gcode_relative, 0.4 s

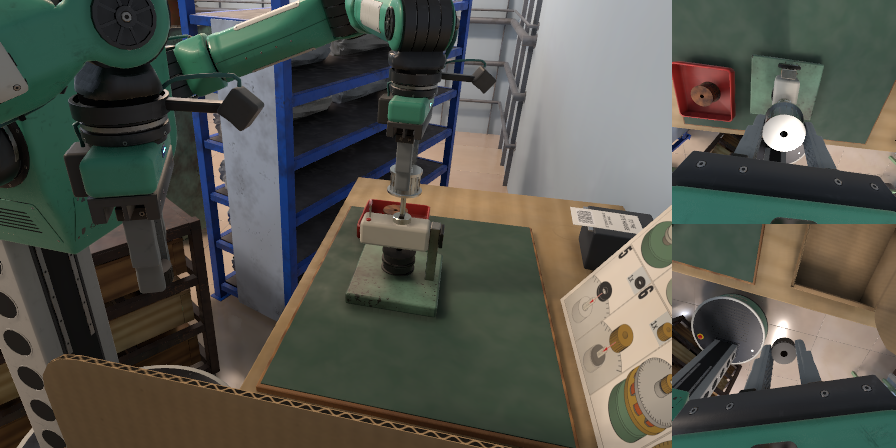R 441 -321 238, 0 1 -100, 47 -88 0, 28. L 606 49 204, -1 0 -100, 0 -100 0, 47. Camera 699 -624 476, -25 85 -47, 96 29 1

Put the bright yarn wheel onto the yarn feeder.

T1 G91 G1 X0.0 Y0.0 Z0.0 A0.0 B0.0 C0.0 S0.0
T2 G91 G1 X0.7 Y0.0 Z-24.5 A0.0 B0.0 C0.0 S36.8
